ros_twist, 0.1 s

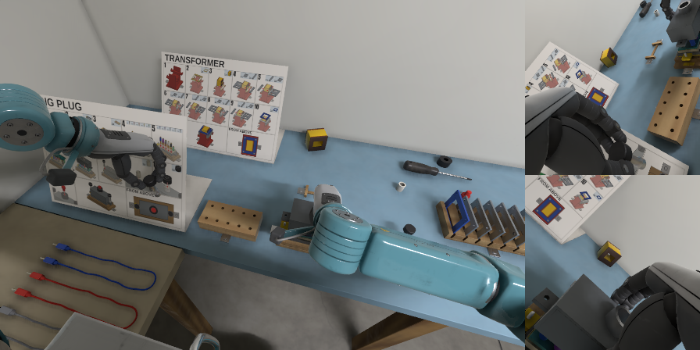R 436 -24 112, 21 0 -98, 98 0 21, 56, tips 15 9 125, 21 79 125, 4 80 125. L 378 335 198, 0 0 -100, -87 50 0, 18, tips 15 -29 124, 24 -62 125, 6 -61 125. Base. Head 15 48. Camera 121 20 577, 65 17 -74, 26 -97 0

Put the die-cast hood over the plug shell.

right_twist: {linear: {x: 0.007, y: 0.001, z: -0.066}, angular: {x: 0.00, y: 0.00, z: 0.00}}
right_gripper: {position: 0.041}
right_thumb: {thumb_x: 0.000, thumb_y: 0.000, thumb_z: 0.000}
right_index: {index_x: 0.000, index_y: 0.000, index_z: 0.000}
right_middle: {middle_x: 0.000, middle_y: 0.000, middle_z: 0.000}
left_twist: {linear: {x: 0.000, y: 0.000, z: 0.000}, angular: {x: 0.00, y: 0.00, z: 0.00}}
left_gripper: {position: 0.003}
left_thumb: {thumb_x: 0.000, thumb_y: 0.000, thumb_z: 0.000}
left_index: {index_x: 0.000, index_y: 0.000, index_z: 0.000}
left_middle: {middle_x: 0.000, middle_y: 0.000, middle_z: 0.000}
cmd_vel: {linear: {x: 0.000, y: 0.000}, angular: {z: 0.00}}
head: {pan: 0.00, tilt: 0.00}
